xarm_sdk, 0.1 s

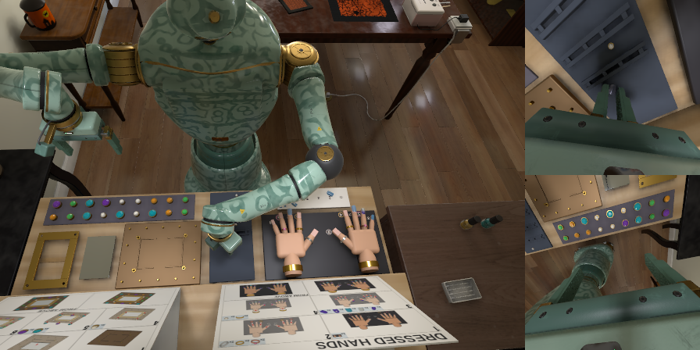R 358 -294 1032, -2 1 -100, 1 -100 -1, 110. L 543 18 801, 1 0 -100, 70 71 0, 15. Base. Camera 784 75 1682, -47 7 -88, 5 100 5
right.set_servo_cartesian([357.9, -294.3, 1032.2, -179.5, 0.9, 0.8])
right.set_gripper_position(850)
left.set_servo_cartesian([543.1, 17.8, 801.0, 179.8, 0.3, 135.2])
left.set_gripper_position(114)
base.move(0.0, 0.0, 0.0)

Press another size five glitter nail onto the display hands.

right.set_servo_cartesian([357.9, -294.2, 1032.2, -179.5, 0.9, 0.8])
left.set_servo_cartesian([550.3, 26.2, 801.4, 179.8, 0.2, 135.2])
base.move(0.0, -0.1, 0.0)
